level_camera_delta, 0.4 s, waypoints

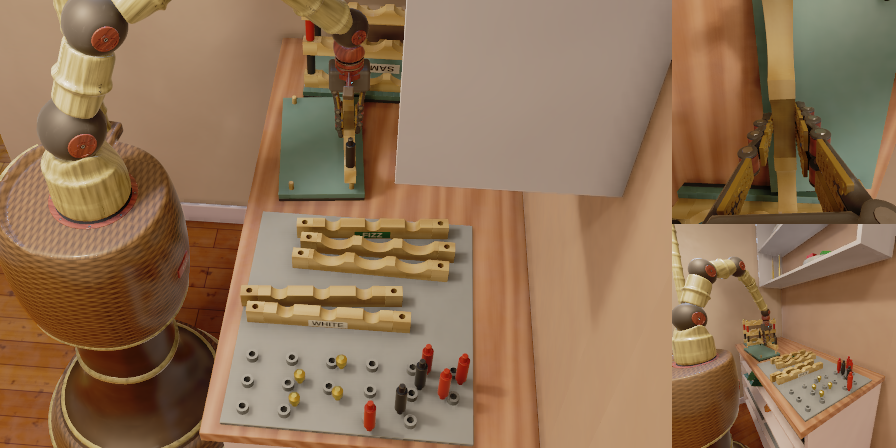R 22 1395 1515, 0 100 -1, -100 0 -1, 25. Base. Camera 1484, 0 76 65, 100 1 0

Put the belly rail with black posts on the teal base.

R503518507501500499475 B500500500
